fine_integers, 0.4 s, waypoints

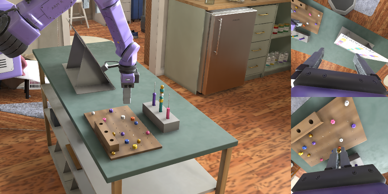R 512 -282 104, 0 0 -100, 55 83 0, 12. L 562 43 402, 0 0 -100, 0 100 0, 94. Base. Camera -214 -1242 721, 58 68 -45, 77 -64 4
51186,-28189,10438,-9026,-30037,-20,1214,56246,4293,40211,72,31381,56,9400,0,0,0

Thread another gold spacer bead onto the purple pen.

59129,-29570,16438,-5201,-30936,-38,718,56245,4283,40197,93,31395,57,9400,-8,31,0
